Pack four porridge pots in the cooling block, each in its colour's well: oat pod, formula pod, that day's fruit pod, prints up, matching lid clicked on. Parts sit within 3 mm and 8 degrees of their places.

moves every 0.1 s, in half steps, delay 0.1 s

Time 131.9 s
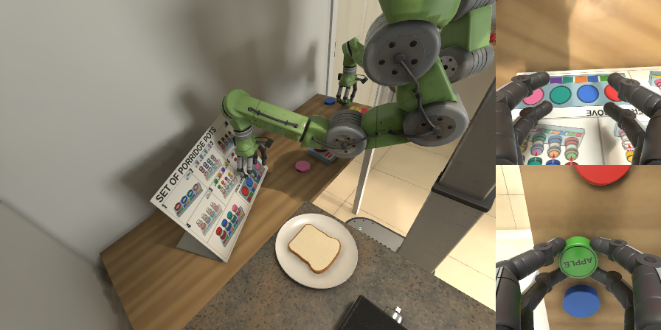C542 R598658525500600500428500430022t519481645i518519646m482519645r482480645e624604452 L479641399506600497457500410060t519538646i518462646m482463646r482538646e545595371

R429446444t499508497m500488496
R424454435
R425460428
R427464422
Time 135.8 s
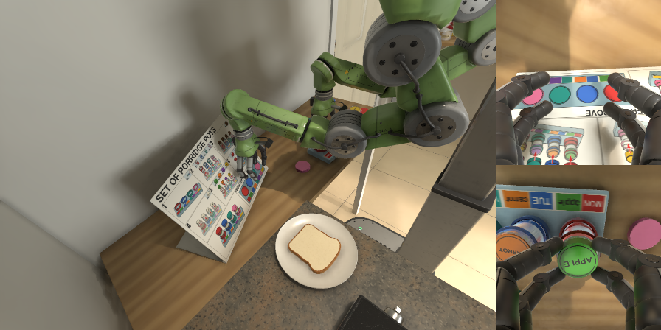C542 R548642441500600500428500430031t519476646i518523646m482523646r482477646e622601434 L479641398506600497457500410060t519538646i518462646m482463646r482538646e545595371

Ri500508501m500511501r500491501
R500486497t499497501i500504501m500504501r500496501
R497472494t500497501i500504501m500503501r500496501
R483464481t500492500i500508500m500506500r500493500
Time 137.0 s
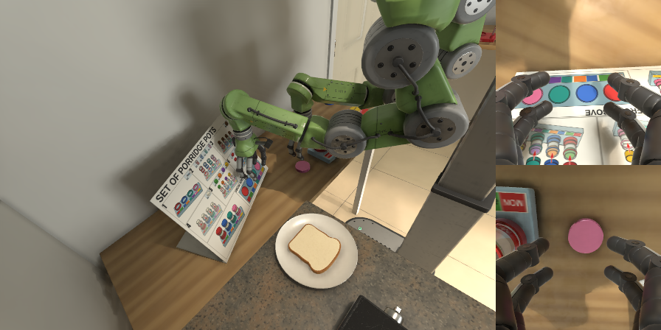C542 R526652422502600501428502430059t519462647i518538647m482537647r482462647e600604430 L479641398506600497457500410060t519538646i518462646m482463646r482538646e545595371

R498554496
R503528500
hold
hold
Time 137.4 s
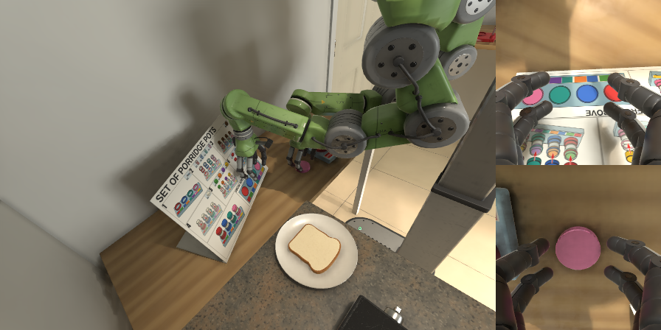C542 R525659421501600500428501430059t519462647i518538647m482537647r482462647e601607430 L479641398506600497457500410060t519538646i518462646m482463646r482538646e545595371

hold
R503516500499500501500
R504530501t500503500i500497500m500497500r500503500
R504530501t500505500i500495500m500495500r500505500
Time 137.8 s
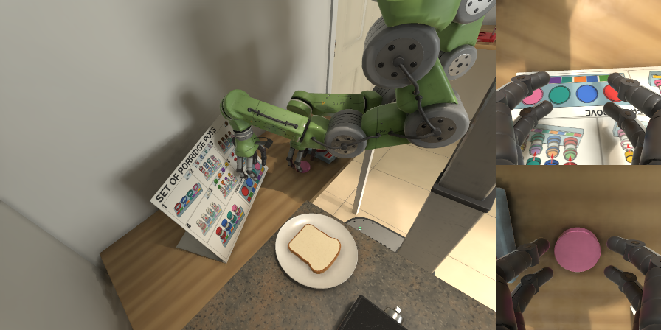C542 R525663421500600500428500430059t519463647i518538647m482537647r482463647e601609430 L479641398506600497457500410060t519538646i518462646m482463646r482538646e545595371

R503520500t500505500i500495500m500495500
R501512499t500505500i500495500m500495500r500505500
R500506500t500505500i500495500m500495500r500505500
Rt500505500i500495500m500495500r500505500
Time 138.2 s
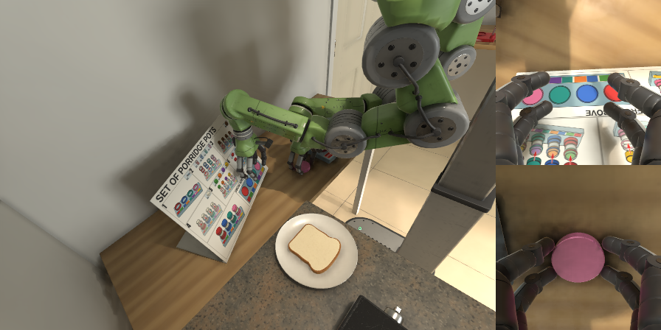C542 R525666421500600500428500430046t519469647i518532647m482531647r482468647e601610430 L479641398506600497457500410060t519538646i518462646m482463646r482538646e545595371

Rt500505500i500495500m500495500r500505500
Rt500501500i500498500m500498500r500501500
R504500501t500511497i500484496m500484496r500515496
R504488501t500521493i500469489m500469489r500530490
R503470500t500529488i500460482m500460482r500539483
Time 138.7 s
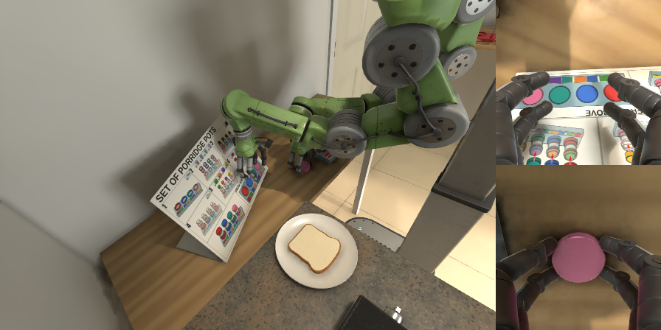C542 R525665421500600500428500430040t519472646i518528646m482529646r482471646e602610430 L479641398506600497457500410060t519538646i518462646m482463646r482538646e545595371

R504438501i500463484e497474500
R510416504t499527489 Le497508500
R524406518
R542412532
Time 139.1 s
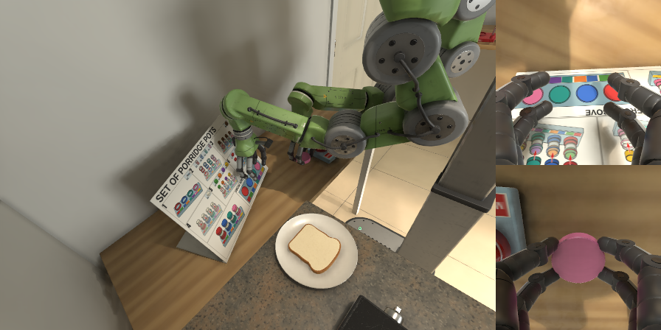C542 R527650423499600499428499430038t520473646i518527646m482528646r482472646e603604431 L479641398506600497457500410060t519538646i518462646m482463646r482538646e545596371

R558424547
R569440558
R578456563
R581468566
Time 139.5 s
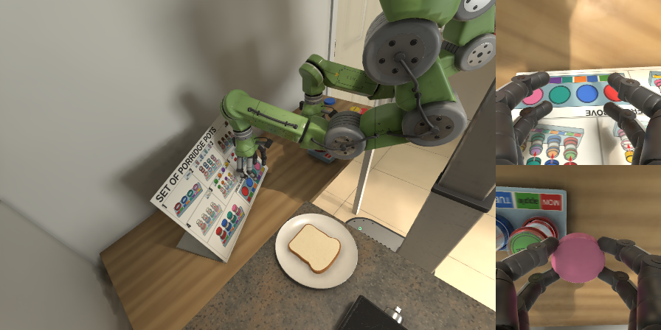C542 R540636434498600499428498430038t519473646i518527646m482528646r482472646e614598434 L479641398506600497457500410060t519538646i518462646m482463646r482538646e545596371

R584480569
R585488570e566496500
R586496569e562504496
R587500572e558504489
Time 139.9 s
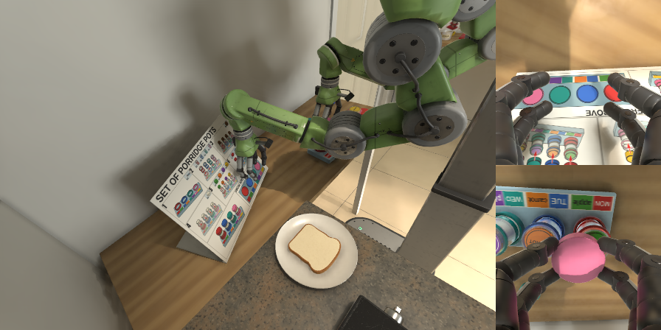C542 R557633448498600499428498430038t519473646i518527646m482528646r482472646e629597434 L479641398506600497457500410060t519538646i518462646m482463646r482538646e545596371

R587504572
R586508569
R586510569e538502472
R588512570
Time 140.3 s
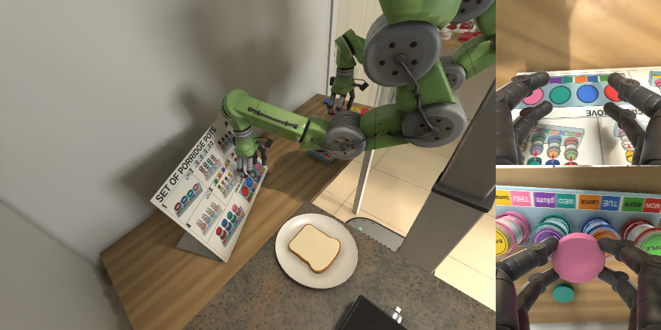C542 R575634463499600499428498430038t519473646i518527646m482528646r482472646e639598429 L479641399506600497457500410060t519538646i518462646m482463646r482538646e545596371

R585516570
R581518566
R565516551
R546510536
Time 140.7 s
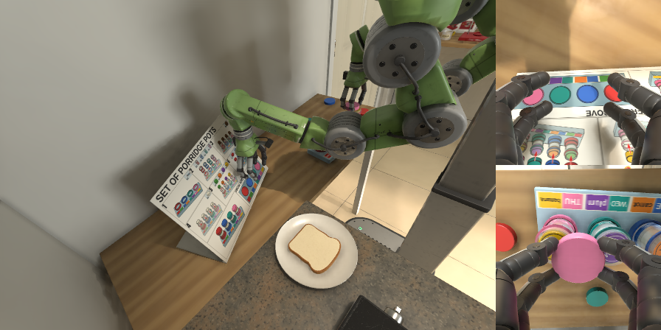C542 R590638477499600499428498430038t520473646i518527646m482528646r482472646e641598423 L479641398506600497457500410060t519538646i518462646m482463646r482538646e545596371

R524506518
hold
hold
Ri501464484m501463484r501537484
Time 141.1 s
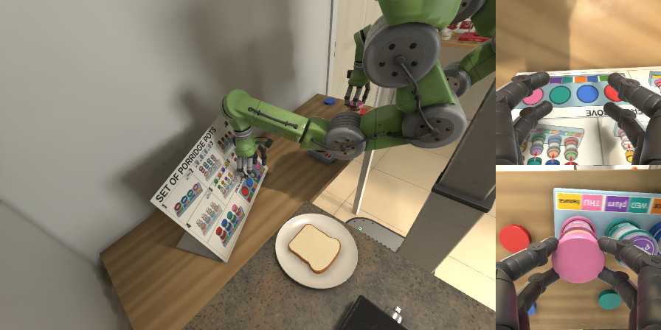C542 R593638479500600499428499430038t520473646i518527646m482528646r482472646e640598423 L479641399506600497457500410060t519538646i518462646m482463646r482538646e545596371

Re500512500
R501508499
R501518499
R501522499501500499500
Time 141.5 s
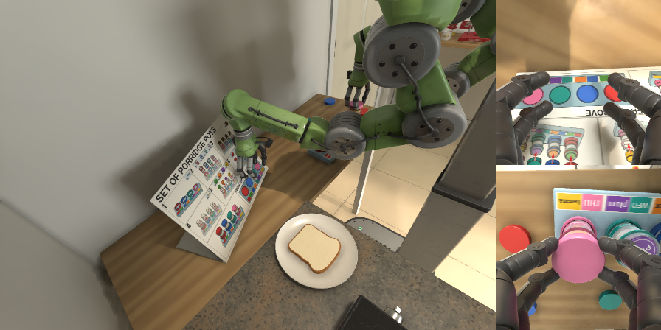C542 R593640479500600499428500430038t519473646i518527646m482528646r482472646e640600423 L479641398506600497457500410060t519538646i518462646m482463646r482538646e545596371

R503520500i501464484m501463483r501537484
R503520500i501464484m501463483r501537484
R501520499i501464484m501463483r501537484
R501518499i501464484m501463484r501537484
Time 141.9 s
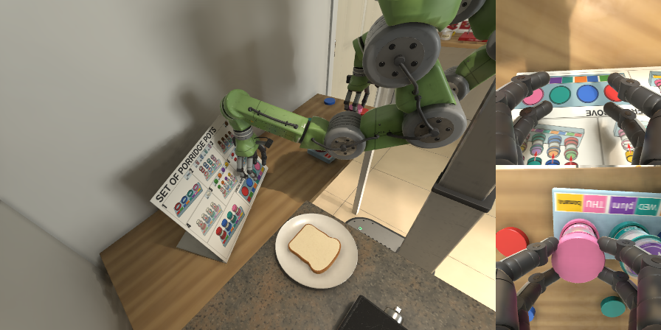C542 R593644479500600500428500430038t520473646i518527646m482527646r482472646e641603422 L479641398506600497457500410060t519538646i518462646m482463646r482538646e545596371

R503520497i501464484m501463484r501537484
R501520499i501464484m501463484r501537484
R501516499t499520493i500471490m500471490r500529490
R503502500497500500500t500507498i500490498m500490498r500510498
